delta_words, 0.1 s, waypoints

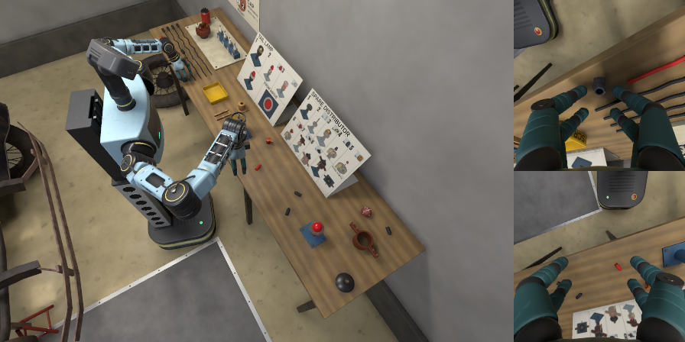R -77 998 596, 0 100 0, -19 0 98, 84, tips 19 -50 131, 19 50 131, -19 50 131, -19 -50 131. L -409 1187 1298, 30 96 0, 1 0 100, 32, tips 19 24 131, 19 -24 131, -19 -24 131, -19 24 131. Base. Camera 1219, 0 87 49, 100 0 0

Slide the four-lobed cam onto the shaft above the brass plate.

R near 1 tipaway 0 close 1t500500500i500500500m500500500r500500500 L right 1 down 4 tipaway 0 open 1t500500501i500501500m500501500r500500500
